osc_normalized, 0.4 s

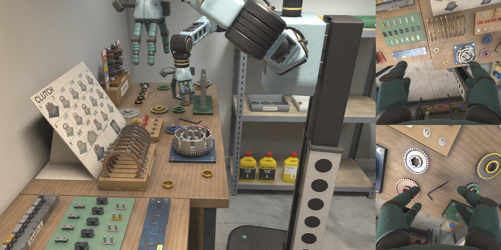R 435 -58 110, 0 -1 -100, 59 -81 1, 70, tips 19 -43 131, 19 43 131, -19 43 131, -19 -43 131. L 404 381 386, 0 0 -100, 0 -100 0, 112, tips 19 66 131, 19 -66 131, -19 -66 131, -19 66 131. Base. Camera 140 1147 561, 20 -89 -42, -98 -22 0

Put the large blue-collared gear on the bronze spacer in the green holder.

[0.055, 0.365, -0.259, 0.007, 0.000, -0.269, -0.25, 0.000, 0.000, 0.000, 0.000, 0.000, 0.000, 0.000, 0.000, 0.000, 0.000, 0.000, 0.000, -0.001, 0.002, 0.000, 0.000, 0.000, 0.000, -1.00, 0.000, 0.000, 0.000, 0.000, 0.000, 0.000, 0.000, 0.000, 0.000, 0.000, 0.000, 0.000, 0.000, 0.000, 0.000]
